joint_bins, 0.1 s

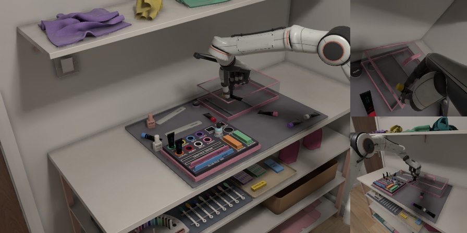R joints 6 40 68 -65 86 72, 739 -202 124, 0 -2 -100, 0 -100 2, 9, tips 21 43 177, 23 82 179, 9 64 89, -14 61 79, -31 59 72. Torso joints 436. Base. Camera 153 1184 931, 45 -72 -52, -86 -51 -5

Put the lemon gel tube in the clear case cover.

128 128 128 128 128 128 20 128 126 128 128 130 128 128 128 128 128 128 128 128 128 128 128 128 128 128
